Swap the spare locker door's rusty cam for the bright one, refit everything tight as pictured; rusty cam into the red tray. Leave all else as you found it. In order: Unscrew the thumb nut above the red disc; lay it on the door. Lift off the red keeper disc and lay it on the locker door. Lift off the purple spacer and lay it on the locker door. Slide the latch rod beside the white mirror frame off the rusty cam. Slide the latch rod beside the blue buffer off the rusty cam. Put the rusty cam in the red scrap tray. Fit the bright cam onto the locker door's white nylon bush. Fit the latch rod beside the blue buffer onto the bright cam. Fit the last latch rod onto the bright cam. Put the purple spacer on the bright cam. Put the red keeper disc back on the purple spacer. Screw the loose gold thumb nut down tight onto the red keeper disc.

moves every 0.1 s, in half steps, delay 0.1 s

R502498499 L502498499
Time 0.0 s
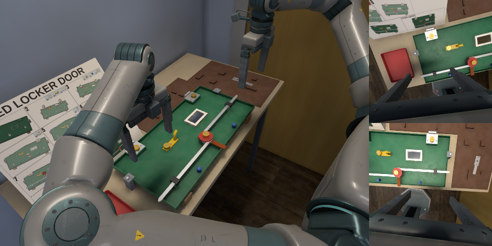C543 R554620431500600500565500576128e630569465 L469627361500600500565500576128e460574278

R500498497500506500500 L501498494
R496498495500518500500 L501498484
R486498488500544500500 L497504460
R474498479500578500500e476470481 L493514430500500500460
R464502472500610500500e468458474 L488526397500500500460
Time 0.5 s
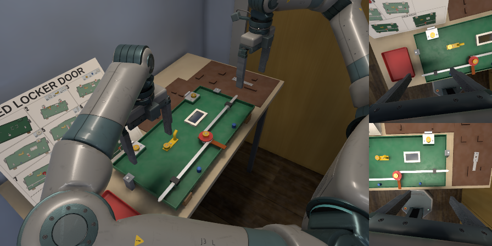C543 R553620431500600500575500566128e629568465 L469628358500600500565500576113e459574276

R458508467502630499500e462450466 L484534372500500500460
R455516464502640499500e458450464 L485540366500500500460
R452526463500646500460e457452462 L488544377500500500481
R454534465501648502460e456454461 L491544402
R453538468501648502460e453454458 L495544434
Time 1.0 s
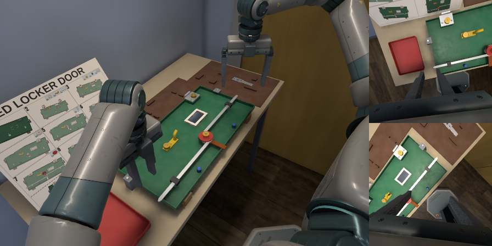C543 R544623424501600500599499484110e623559459 L465635335500600500565500576039e459583254

R455540466501648502460e451454454 L498538461
R453538468501648502460e447452450 L501530482
R453540468501648502482e446452445 L501518492
R455538466501648502500e444452439
R455540466501648502500e442452433
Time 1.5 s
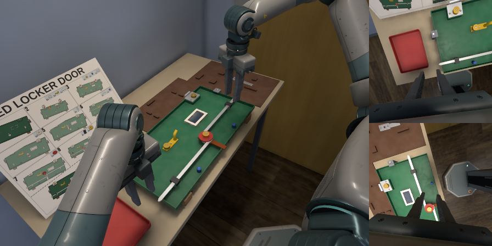C543 R533632417501600500530500405038e611547447 L465642328500600500565500576039e460589245

R454538465501648502500e440452427
R455540466501648502500e437454422
R453538468501648502500e435456416
R453538468501648502500e432460409
R453538468501648502500e430464403
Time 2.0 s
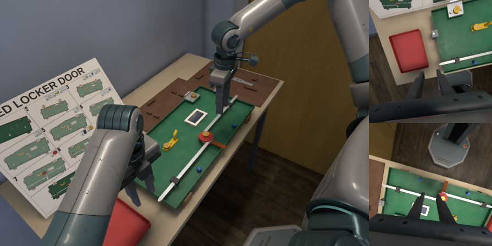C543 R524640410501600500436500423038e599538431 L465642328500600500565500576039e460589245

R455540466501648502500e428470397
R453538468501650502500e425474394
R454538469501646502500e428490414
R456538471501638502500e434510449
R465540476501612502500e446526485
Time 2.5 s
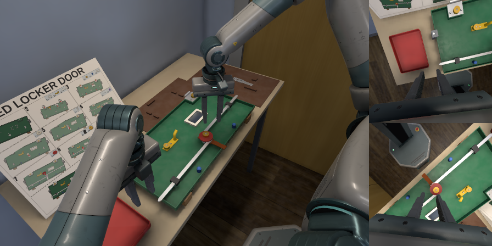C543 R514648404500600500401500512038e585534413 L465642328500600500565500576039e460589245

R477540482500580500500e459532508
R489534488500548500500e470530517 L504498502
R495528494e480526523
Re487520520
R502510499
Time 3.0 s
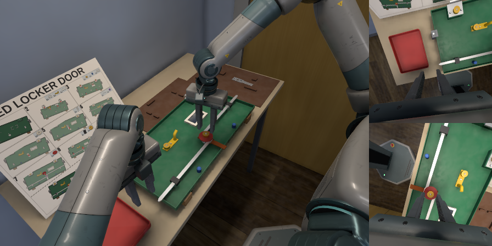C543 R511655401500600500411500546038e580538414 L465642328500600500565500576039e460589245

hold
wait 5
R506496501 L506496501
hold
hold
R504498499
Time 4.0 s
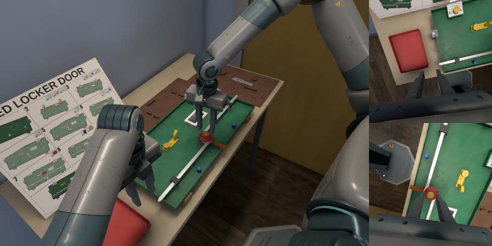C543 R511655401500600500412500547038e580539416 L465642328500600500565500576039e460589245

hold
hold
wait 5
R503498500501510502500e498506511
R503500500501522502500e498510514
R503506500500550500500
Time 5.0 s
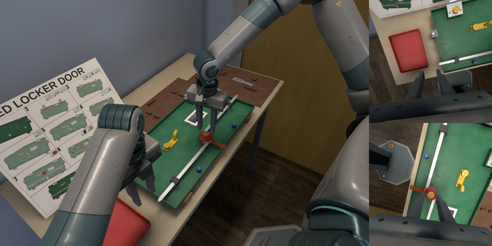C543 R511655401500600500413500550038e580539417 L465642328500600500565500576039e460589245

R503516500500574500500
R501526502500584500500
R503532500501580502500
R501530502501556502500
R503522500501532502500
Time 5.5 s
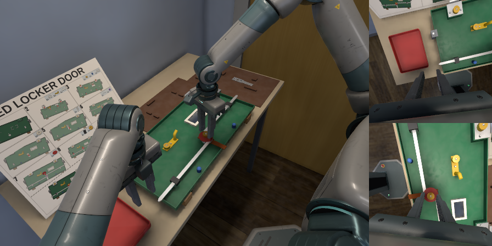C543 R511660401500600500444500583038e577538411 L465642328500600500565500576039e460589245

R503514500500514500500
hold
hold
hold
hold
R503498500500500500462
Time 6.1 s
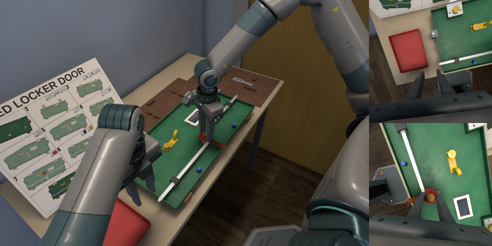C543 R511662401500600500452500588038e575538409 L465642328500600500565500576039e460589245

hold
hold
hold
R503498500500474500500
R503498500498426501500
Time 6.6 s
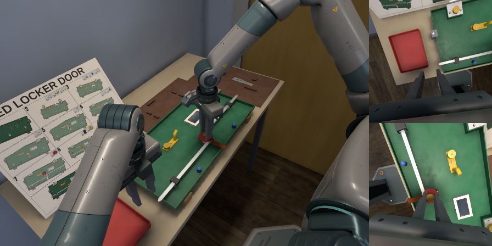C543 R511662402500600501450500587023e575539409 L465642328500600500565500576039e460589245

R503498498498382501500e511540584
R503498498498352501500e515574634
R503498498498342501500e515590644
R503498498497338500500
R503498498497338500500
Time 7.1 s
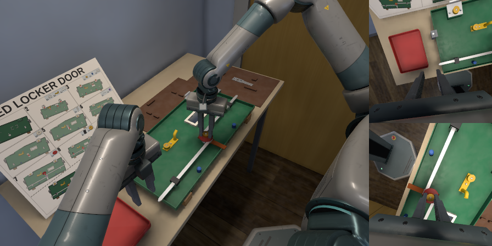C543 R511662402500600501401500514023e578549429 L465642328500600500565500576039e460589245

R503498498497336500500
R503498498497336500500
R504498499496336498500
R506498498496336498500e498568551
R506498498499336498500
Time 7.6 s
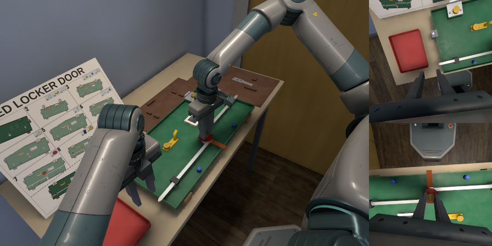C543 R511662402500600500443500418023e579563443 L465642328500600500565500576039e460589245

R506498498499336498500
R506498498499336498500
R506498501499336498500e494558532
R506498501499336498500
R506498501499336498500
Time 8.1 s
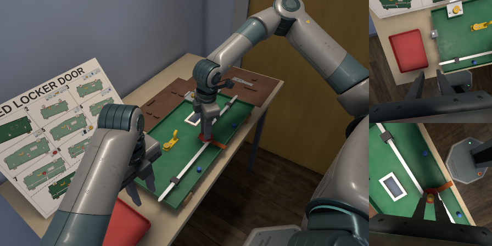C543 R511662401500600500537500407023e579572448 L465642328500600500565500576039e460589245

R506498501499336498500e491554522
R506498501499336498500
R506498501499336498500e491546514
R504498502500336497500
R504498502502336499500
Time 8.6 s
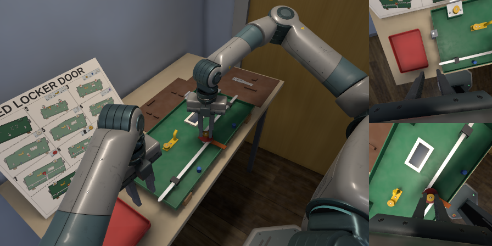C543 R511662401500600500600500492023e578581453 L465642328500600500565500576039e460589245

R504498502502336499500e493538510
R504498502500336500500
R504498502500338500500
R502498503500340500500e492534506
R501498502500364500500
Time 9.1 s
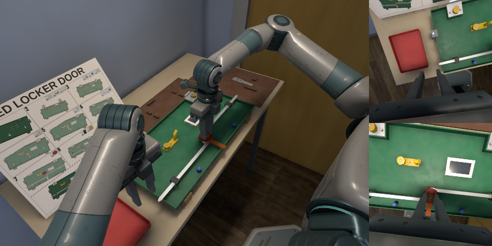C543 R511662401500600500552500585023e577589455 L465642328500600500565500576039e460589245

R501498502500410500500
R501498502500452500500
hold
hold
hold
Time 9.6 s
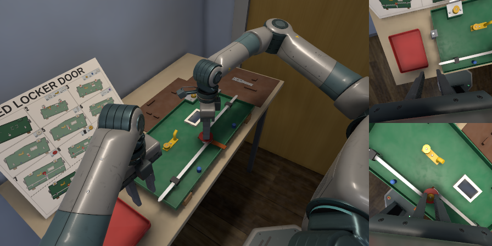C543 R511662402500600500504500600023e577592456 L465642328500600500565500576039e460589245

hold
R501498502502502499515
hold
hold
hold
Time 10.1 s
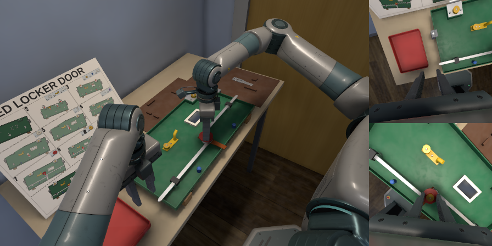C543 R511662402500600500504500600038e576592456 L465642328500600500565500576039e460589245

R504498499500522500500
R504498499501566502500
R504498499501610502500
R503498500501640502500e502474493
R502498499498652501500
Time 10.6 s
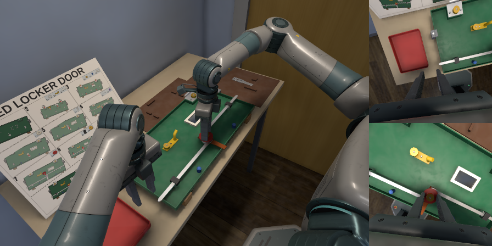C543 R511662402500600501548499588038e577590455 L465642328500600500565500576039e460589245

R502498499498656501500e504464489
R503498500500658500500
R503498500500658500500
R503498500500658500500e502464486
R503498500500658500500
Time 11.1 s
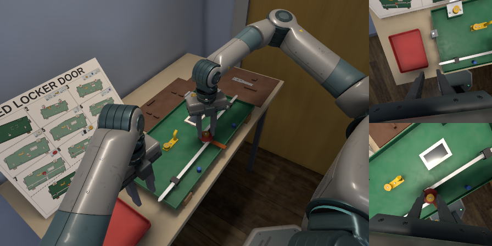C543 R511662402501600500600499501038e577583453 L465642328500600500565500576039e460589245

R503498500501658502500
R502498499501660502500e504458482
R503498500501662502500
R503498500500664500500
R503498500500666500500e504452475
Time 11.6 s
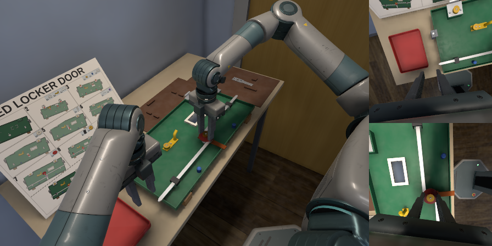C543 R511662402501600500547500412038e578574449 L465642328500600500565500576039e460589245

R503498500500666500500
R503498500501666502500
R503496500501666502500e501444462
R503496500501666502500
R503498500500666500500
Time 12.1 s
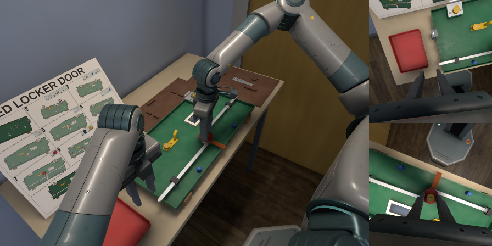C543 R511662402500600500441500419038e579563443 L465642328500600500565500576039e460589245

R503498500500666500500
R503498500500666500500e493440440
R503498500500664500500
R503496500500650500500
R503498500500628500500
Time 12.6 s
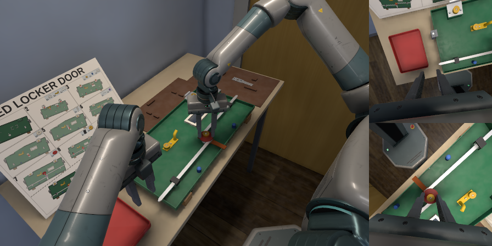C543 R511662401500600499401500516038e579551432 L465642328500600500565500576039e460589245

R501498502502588499500
R501498502502548499462
hold
hold
hold
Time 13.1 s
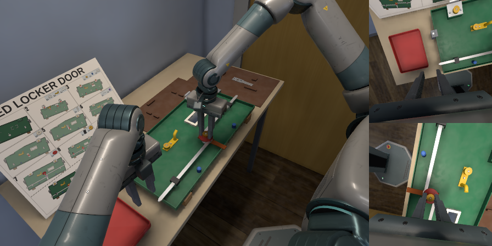C543 R511662402500600500414500552025e578547426 L465642328500600500565500576039e460589245

R503498500500496500500
R503498500500456500500
R503498500500406500500
R503498500498366501500
R503498500498346501500
R504498499498338501500
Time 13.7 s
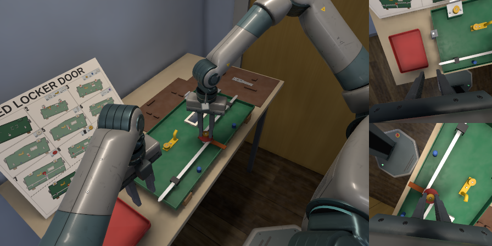C543 R511662402500600500401500517025e578551431 L465642328500600500565500576039e460589245

R504498499498336501500
R504498499497334500500e500564553
R504496499497334500500
R504496499497334500500
R504496499497334500500
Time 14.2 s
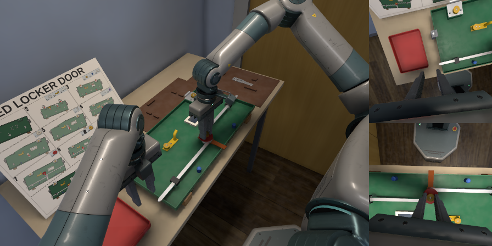C543 R511662402500600500450500413025e579566444 L465642328500600500565500576039e460589245

R504496499497334500500e494560535
R504496499497334500500
R504496499499336498500
R504496499499336498500e495550524
R504496502499336498500
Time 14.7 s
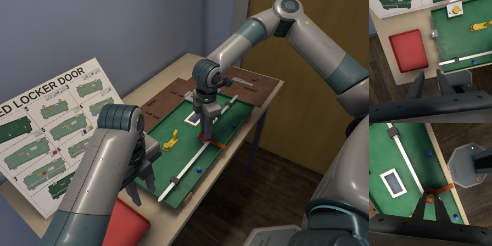C543 R511662402500600500547500412025e578574450 L465642328500600500565500576039e460588245

R504496502499338498500
R504496502499340498500e495544516
R504496502499342498500
R504498502499342498500
R504496502500342500500e493538510
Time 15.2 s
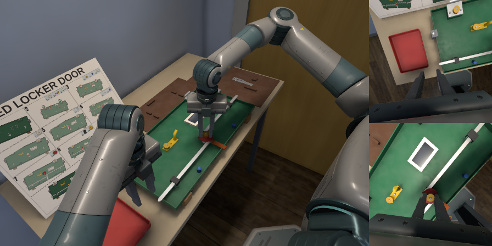C543 R511662401500600500600500501025e578583453 L465642328500600500565500576039e460589245

R503496500500342500500
R503496500500342500500
R503496500500342500500e492534506
R503496500500342500500
R503496500500342500500
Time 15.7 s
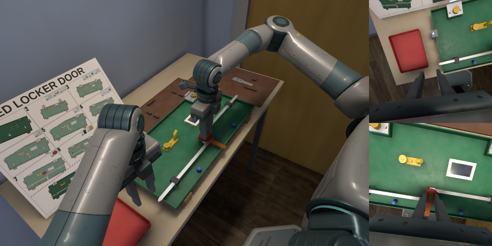C543 R511662402500600500538500593025e577592456 L465642328500600500565500576039e460588245

R503496500500342500500e492530503
R503496500500360500500
R503498500500404500500
R503498500500448500500
hold
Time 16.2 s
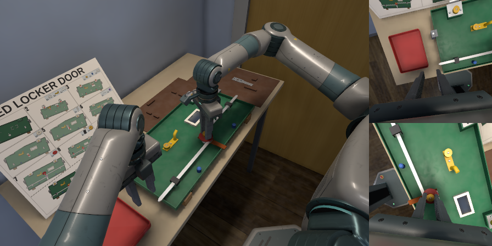C543 R511662402500600500451500587025e576596457 L465642328500600500565500576039e460589245

hold
hold
hold
R503498500500500500514
hold
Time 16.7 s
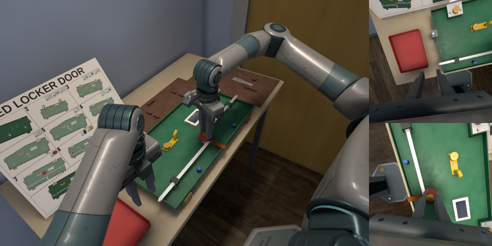C543 R511662402500600500446500584026e576596457 L465642328500600500565500576039e460589245

hold
hold
R503498500500518500500
R503498500500560500500
R503498500500606500500e501480494
R503498500500636500500
